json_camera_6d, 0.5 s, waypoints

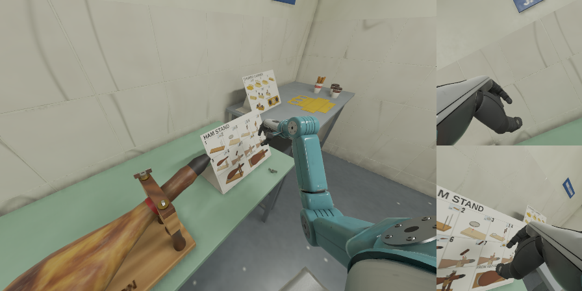R 192 -31 665, -21 57 79, -6 -82 57, 25, tips 15 20 124, 15 76 125, 6 44 74. L -570 79 274, -19 25 95, 67 74 -6, 22, tips 15 -21 124, 15 -73 126, 7 -44 74. Base. Head -28 37. Camera 616, 0 -80 -60
{"right": {"position": [0.192, -0.031, 0.665], "rotation": [-0.975, -0.072, -0.212, -0.065, -0.816, 0.574], "gripper": 0.025, "thumb": [0.015, 0.020, 0.124], "index": [0.015, 0.076, 0.125], "middle": [0.006, 0.044, 0.074]}, "left": {"position": [-0.570, 0.079, 0.274], "rotation": [0.716, -0.628, 0.305, 0.672, 0.738, -0.058], "gripper": 0.022, "thumb": [0.015, -0.021, 0.124], "index": [0.015, -0.073, 0.126], "middle": [0.007, -0.044, 0.074]}, "base": [0.000, 0.000, 0.000], "head": [-0.497, 0.650]}

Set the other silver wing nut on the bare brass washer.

{"right": {"position": [0.259, 0.043, 0.737], "rotation": [-0.995, -0.024, -0.098, -0.055, -0.690, 0.722], "gripper": 0.017, "thumb": [0.016, 0.027, 0.123], "index": [0.016, 0.065, 0.124], "middle": [0.006, 0.044, 0.073]}, "left": {"position": [-0.570, 0.079, 0.275], "rotation": [0.719, -0.621, 0.312, 0.669, 0.741, -0.064], "gripper": 0.021, "thumb": [0.015, -0.022, 0.124], "index": [0.014, -0.073, 0.126], "middle": [0.006, -0.044, 0.074]}, "base": [0.001, -0.001, 0.001], "head": [-0.496, 0.650]}
